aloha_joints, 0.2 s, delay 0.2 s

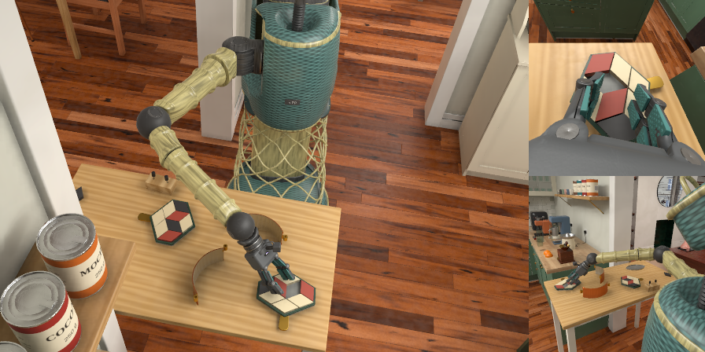R joints 96 35 77 81 108 37 -17, 976 -52 936, 42 58 -70, 81 -58 0, 52. Torso joints 583. Camera 1868 -182 2456, -66 4 -75, 0 100 5
[1.668, 0.614, 1.349, 1.406, 1.887, 0.641, -0.296, 0.46, 0.583]

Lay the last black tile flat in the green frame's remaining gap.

[1.710, 0.661, 1.349, 1.453, 1.888, 0.666, -0.270, 0.46, 0.583]
